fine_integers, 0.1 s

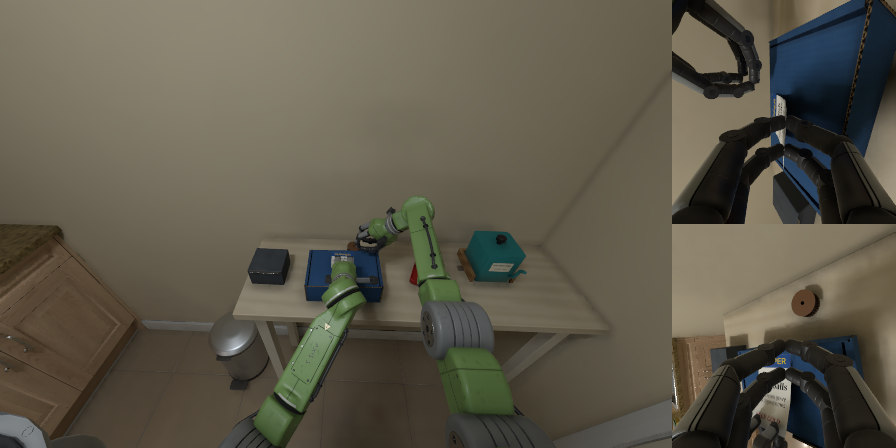R 729 -64 141, 33 53 -78, -11 -80 -59, 0, tips 19 -5 146, 18 8 146, -18 8 146, -18 -5 146. L 625 -2 129, 83 0 -56, -56 0 -83, 0, tips 19 7 145, 18 -4 145, -18 -5 145, -18 6 145. Base. Camera 120 2 725, 77 3 -64, 4 -100 0
72917,-6365,14085,-24934,2790,-3845,0,1857,-469,14639,1842,832,14620,-1842,803,14568,-1842,-487,14618,62468,-219,12917,-16360,16253,-8672,0,1855,667,14530,1842,-419,14548,-1842,-514,14543,-1842,556,14530,0,0,0

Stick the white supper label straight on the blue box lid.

72918,-3034,13149,-24926,2799,-3884,0,1857,-231,14529,1842,515,14506,-1842,459,14420,-1842,-99,14447,62105,-152,11850,-16707,16583,-8345,0,1854,-817,13737,1842,1497,13537,-1842,1582,13361,-1842,-1539,13331,-5,4,2
